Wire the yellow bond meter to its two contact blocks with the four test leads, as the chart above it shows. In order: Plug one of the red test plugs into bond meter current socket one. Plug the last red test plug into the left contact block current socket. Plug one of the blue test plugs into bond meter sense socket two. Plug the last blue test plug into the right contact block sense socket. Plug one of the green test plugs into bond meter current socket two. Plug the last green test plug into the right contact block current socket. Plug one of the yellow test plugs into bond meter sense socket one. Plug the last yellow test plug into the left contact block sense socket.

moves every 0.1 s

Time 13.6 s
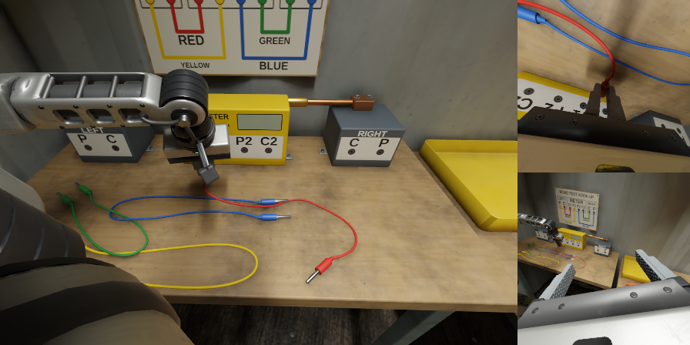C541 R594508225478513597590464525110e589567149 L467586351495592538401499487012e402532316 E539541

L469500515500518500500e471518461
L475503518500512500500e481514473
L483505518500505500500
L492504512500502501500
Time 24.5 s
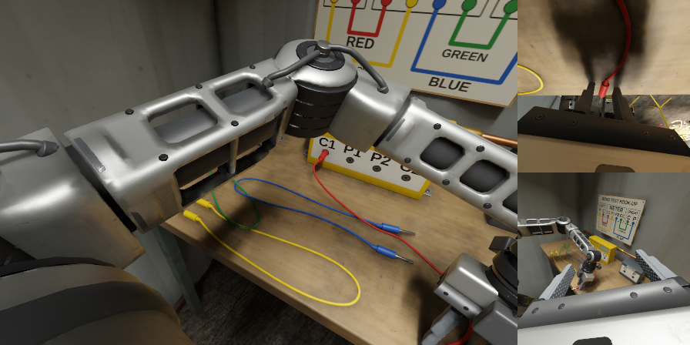C541 R594508225478513597590464525110e590567149 L558597269474594479564500424032e512527315 E539541

L499502499
hold
L500500500500500500468
L500500500
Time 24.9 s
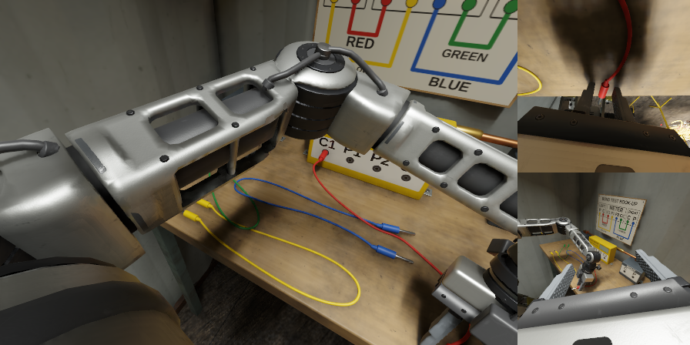C541 R594508225478513597590464525110e590567149 L558598269474594479564500423031e512527315 E539541

hold
hold
hold
hold
L501483502500506500500
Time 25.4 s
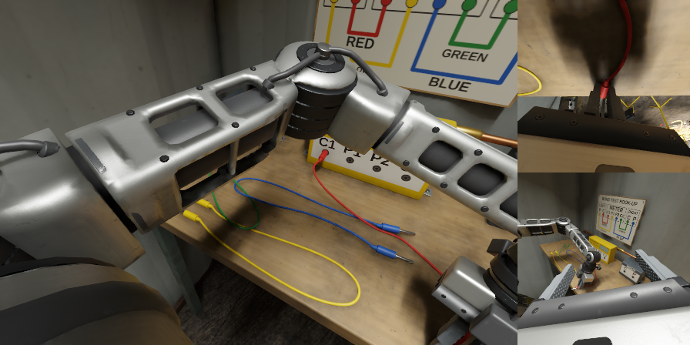C541 R594508225478513597590464525110e590567149 L558597269474594479564500423013e512527315 E539541

L501466505499513500500
L497461511499516500500
L492466518499518501500
L487477523499519501500
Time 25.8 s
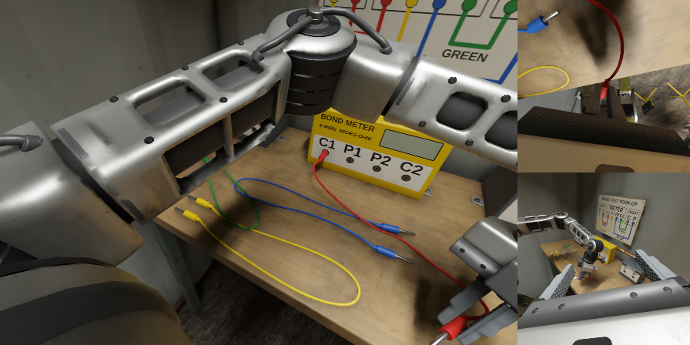C541 R594508225478513597590464525110e590567149 L556582275469594485542499409013e510520316 E539541

L483489526500519501500
L481497527500518501500
L481500528499518501500
L481501528499519501500
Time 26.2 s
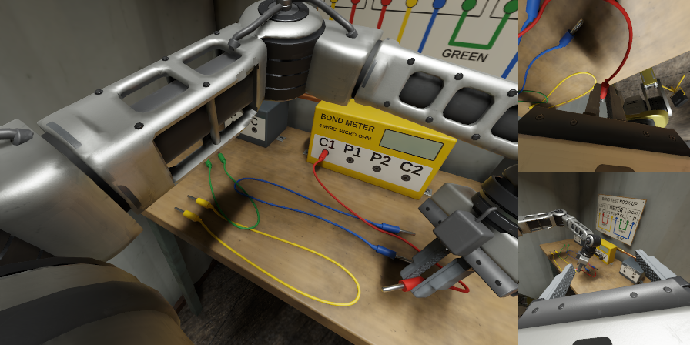C541 R594508225478513597590464525110e590567149 L548580287465593493515498401013e504518321 E539541

L481500527500519501500
L482500527500519501500
L482500527499518501500
L482500527499518501500
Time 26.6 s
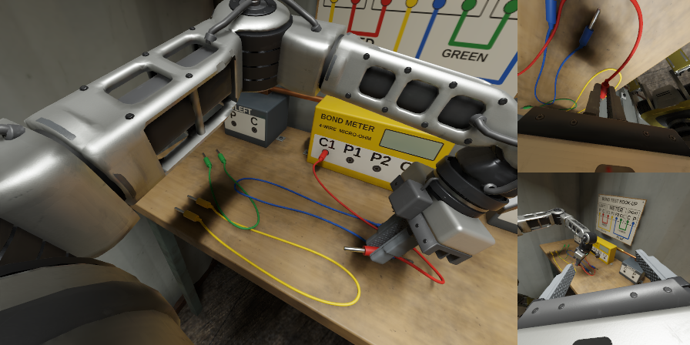C541 R594508225478513597590464525110e590567149 L539580299463593502487497401013e496518327 E539541

L482500527500519500500
L482500527500519500500
L482499528499519501500
L482500528499518501500
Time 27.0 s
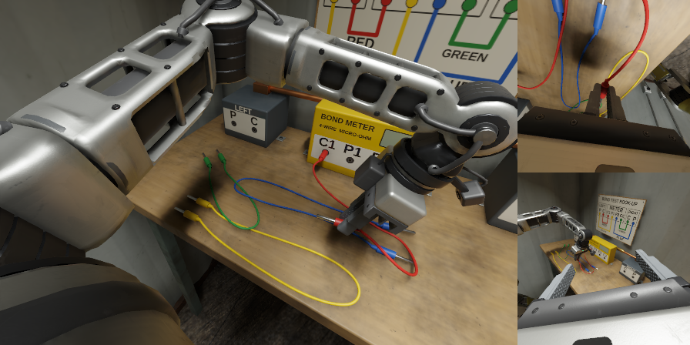C541 R594508225478513597590464525110e590567149 L531580311465593512459496409013e486517332 E539541

L482500527500518501500e475495509
L482500527500519501500
L483499527499519501500
L483500527499518501500
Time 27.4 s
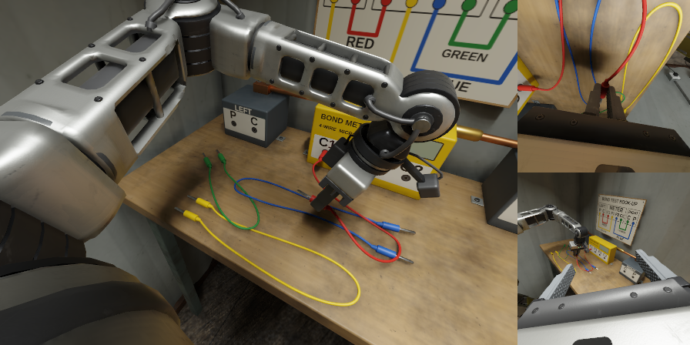C541 R594508225478513597590464525110e590567149 L524580323469593521435495424013e475516336 E539541

L483500527500518500500
L483500527500519500500
L483500526499519501500
L483500526499519501500
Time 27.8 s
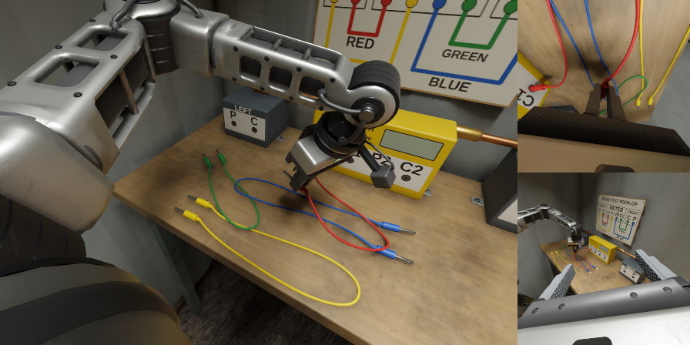C541 R594508225478513597590464525110e590567149 L516580335475593528416494446013e463516338 E539541

L483500527500519501500
L483500527500518501500
L483500526499518501500
L483500526499519501500
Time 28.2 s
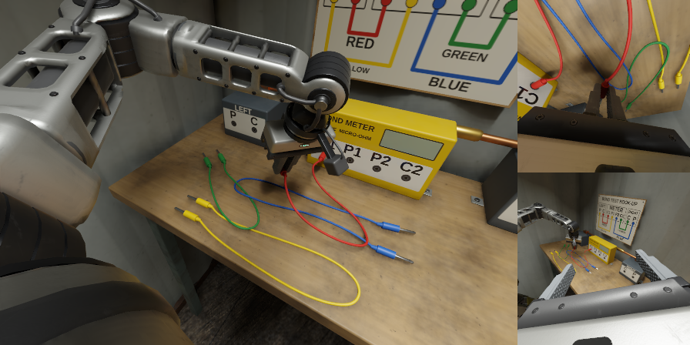C541 R594508225478513597590464525110e590567149 L508580347483593533405493471013e449518338 E539541

L483500526500519501500e468500495
L483500526500519500500
L483499526499519501500
L483500526499518501500
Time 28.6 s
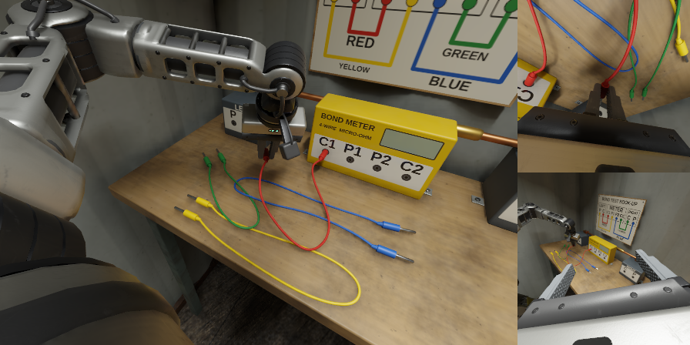C541 R594507225478513597590464525110e590567149 L501580358492593536400492500013e435519335 E539541

L484500526499518501500
L484500526500519501500
L483500526500519500500
L483500525499519500500
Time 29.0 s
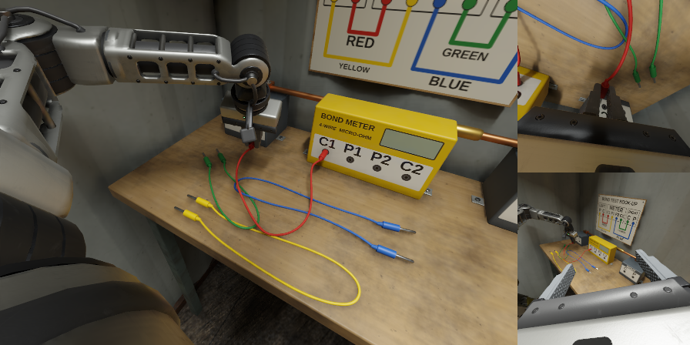C541 R594507225478513597590464525110e590567149 L493580370502593536404491527013e424522332 E539541

L484501525499519501500
L485504526500518501500
L487508527500516501500
L493515523500510501500
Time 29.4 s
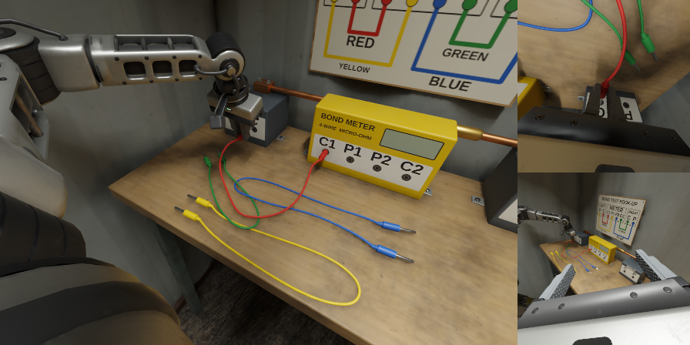C541 R594507225478513597590464525110e590567149 L487582381509594533414491550013e419525329 E539541

L500518518
L502513510
hold
hold
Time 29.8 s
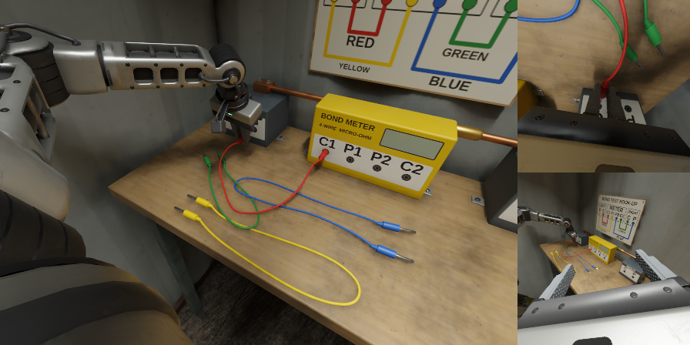C541 R594507225478513597590464525110e590567149 L488587385509594533415490551013e421526330 E539541

hold
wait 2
L502500503
L505500507e508495504
L508500512499500500500
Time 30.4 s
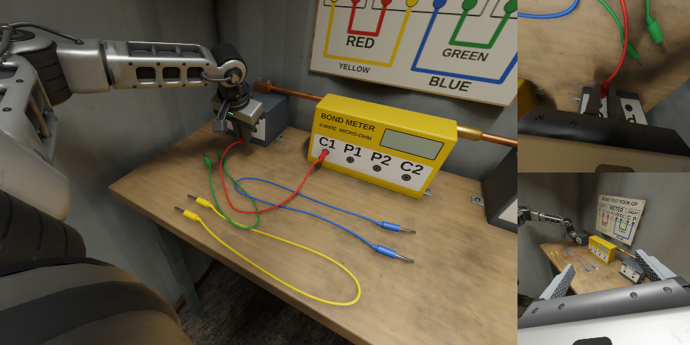C541 R594508225478513597590464525110e590567149 L489587386509594533415490551013e422526331 E539541

L510499515
L510501518
L511502519
L509503516
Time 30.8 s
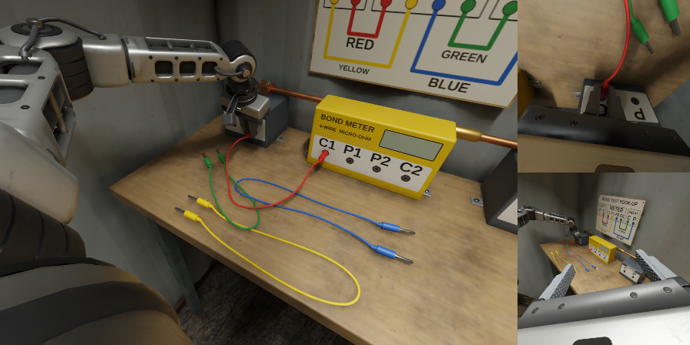C541 R594508225478513597590464525110e590567149 L493587393509594532415491552013e429525335 E539541

L506503512
L506503512
L506503510
L503502505
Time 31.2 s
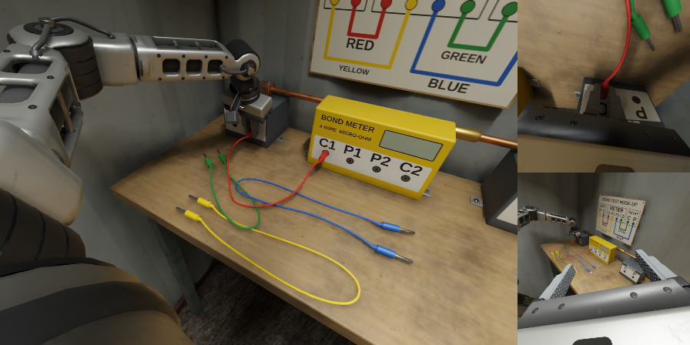C541 R594508225478513597590464525110e590567150 L493588393508595530415491551013e431525336 E539541

L500500500
L499500499
L499500499
hold
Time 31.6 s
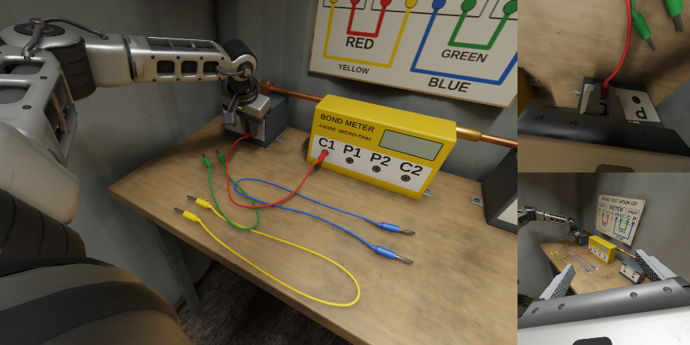C541 R594508225478513597590464525110e589567149 L493587392509594532415491551013e429525334 E539541

hold
L500500499501500499519
hold
hold
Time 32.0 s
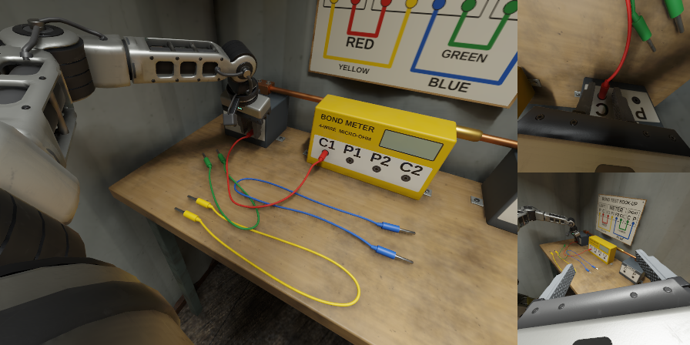C541 R594508225478513597590464525110e590567149 L493587392509594533415491551032e429525334 E539541

hold
hold
hold
E491500
E469500
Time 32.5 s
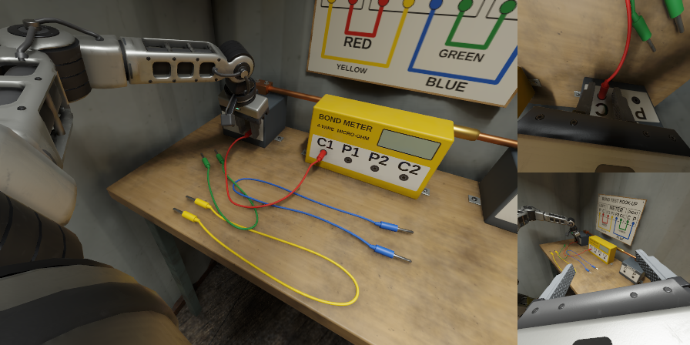C541 R594508227476513596589464527110e591567151 L489587392509594533414491549032e426525333 E538541

E441500
E424500
E429500
E453500
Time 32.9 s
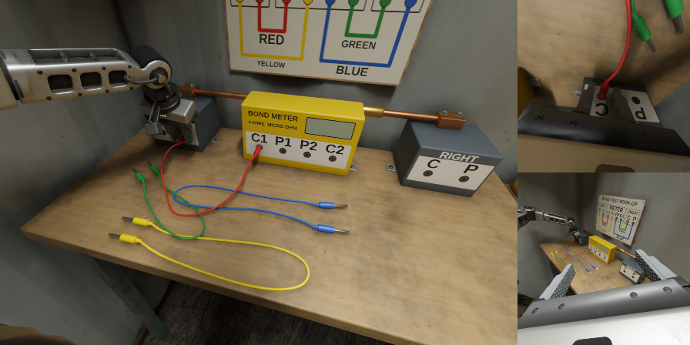C541 R591508255450513585578464552110e609567180 L443587382499594534403491523032e399525307 E521541

hold
hold
hold
hold
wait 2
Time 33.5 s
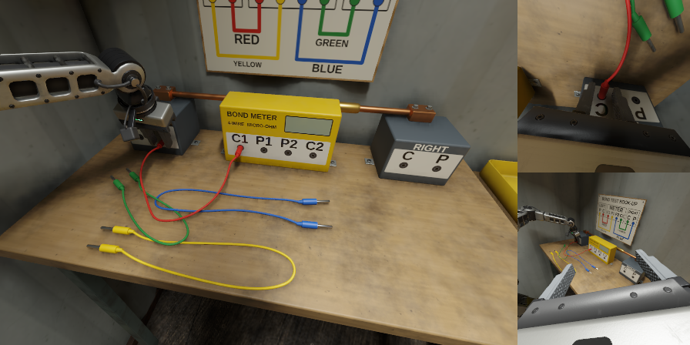C541 R589508259445513583575464555110e612567186 L435587379497594534402491518032e395525302 E518541

R498516506 L499488493
R497532513 L498476484500499500500
R496543518 L495472473501494500500
R495548520 L493474465501489499500
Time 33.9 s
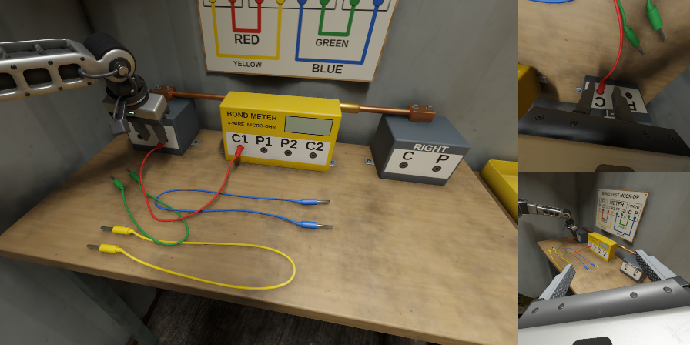C541 R588520264445513583575465555110e606576185 L434579373496594535401491514032e391524297 E518541

R494550521e472527493 L491477461501486498500
R495551521e472523492 L489480458501485498500
R495551520 L489481457501484498500
R494550520 L489481457501484498500
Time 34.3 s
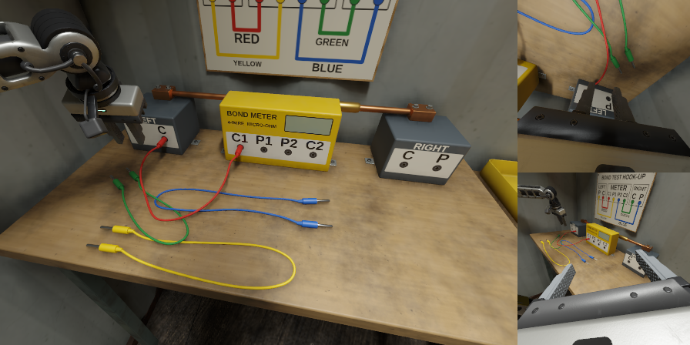C541 R586542273445512583575464555110e593586183 L430569355491593536401494492032e382526286 E518541

R491548523 L489481457501484498500
R488544525499500499500 L489481457500483497500
R485535523495499494500 L489482457500483497500
R482525521492498488500 L490483459501485498500
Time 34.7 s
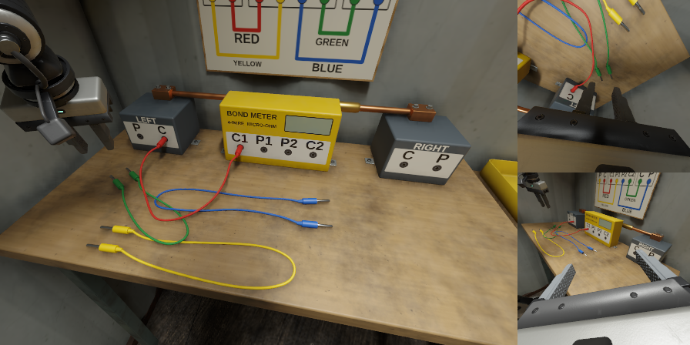C541 R580561284445516582573463557110e586591184 L425561336486593535405498468032e377531276 E518541

R479516520490497485500 L491485464501487499500
R478512520489497484500 L493488472500489499500
R478509520489497484500 L496493484
R478507519489497485500 L499498495499498500500
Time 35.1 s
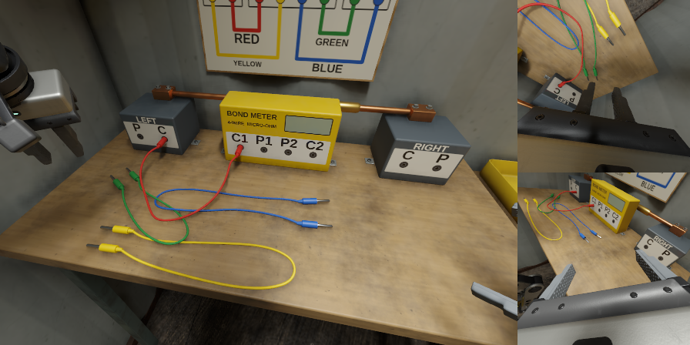C541 R570567293447541575561457567110e602583191 L422556324483592534411500454032e375533271 E518541

R478507518490497485500
R480507517490497486460e529475545
R481507517490497486460e515489555
R481506518490497485460e504497562
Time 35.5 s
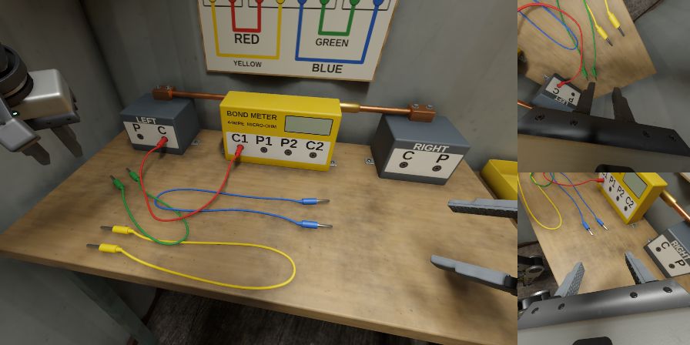C541 R561571300455562564548456576070e614574210 L422556324482593533412500453032e375533271 E518541

R480506518490497485462e497497566
R479507518490497485500e491494565
R478507518489497485500e484493564
R478506518489496484500e479490562
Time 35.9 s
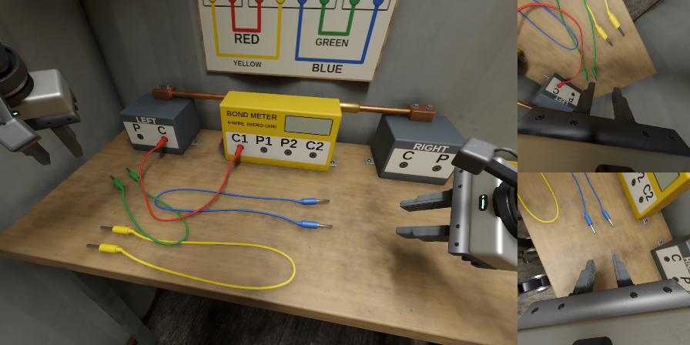C541 R552574309469580551534459585032e610572239 L422556324482593533412500453032e375533271 E518541

R478506518490496484500e481482555
R479506518490496485500e484472549
R480506518490497485500e483466545
R479505518490497485500e480464542
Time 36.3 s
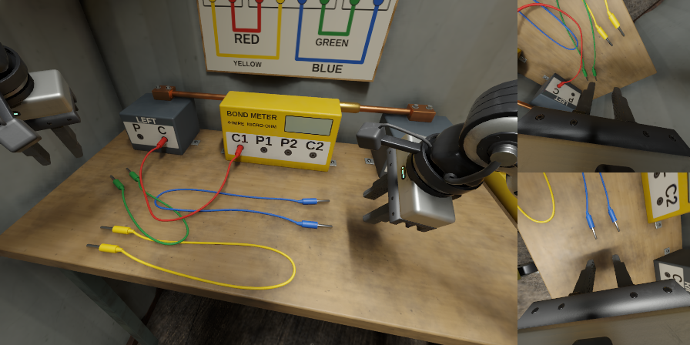C541 R542576317487592536520467592032e601561261 L422556324482593533412500453032e375533271 E518541

R479505518490496485500e475463539
R479505517490496485500e470463536
R480505518490496485500e466463532
R480504518490497485500e460464529
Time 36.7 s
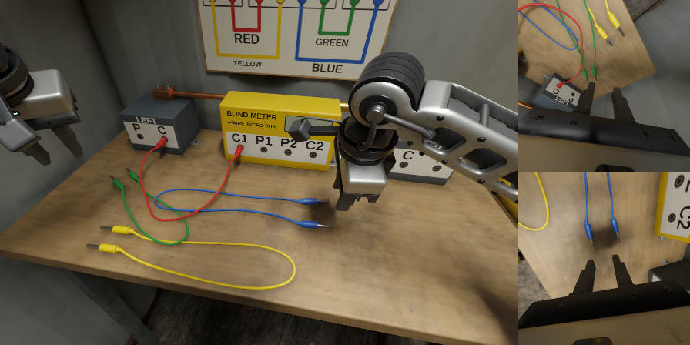C541 R533579325509597521508478597032e588545277 L422556324482593533412500453032e375533271 E518541

R479504518490497485500e455466525
R479504519490496485500e450467521
R481505519490496485500e445472515
R482507519490497486500e439483511
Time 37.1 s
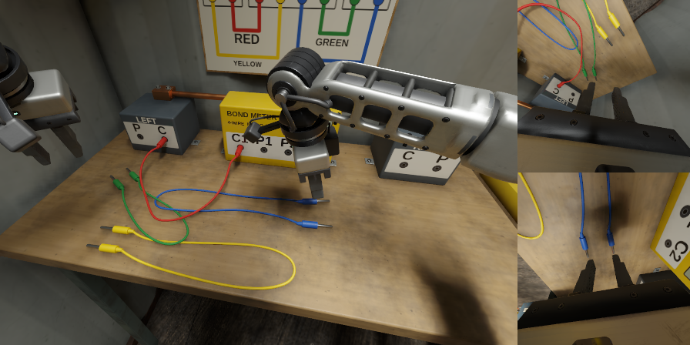C541 R524581333531595507499493600032e566530287 L422556324482593533412500453032e375533271 E518541

R487514517493498490500e451497505
R495522513497499495500e471509502
R500520508
L500500500
